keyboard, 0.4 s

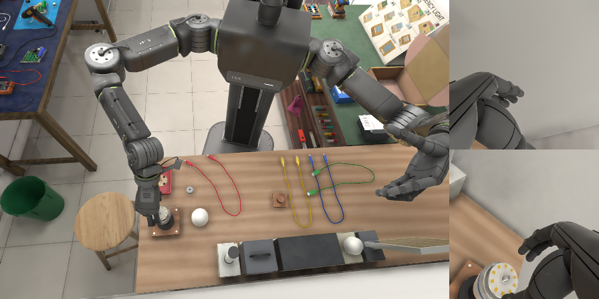R -154 736 193, 0 100 0, -1 0 -100, 51, tips 12 8 105, 20 71 105, 5 71 105, -8 34 56, -18 33 50. L 280 335 171, -99 -10 7, 10 -33 94, 81, tips 13 10 103, 18 -89 104, 3 -89 105, -11 -90 102, -24 -88 86. Base. Camera 898, 5 88 48, 100 -6 0

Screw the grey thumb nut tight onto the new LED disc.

R> d7 f1 w10 x7 thumb 0 5 0 index 0 -5 0 middle 0 -5 0
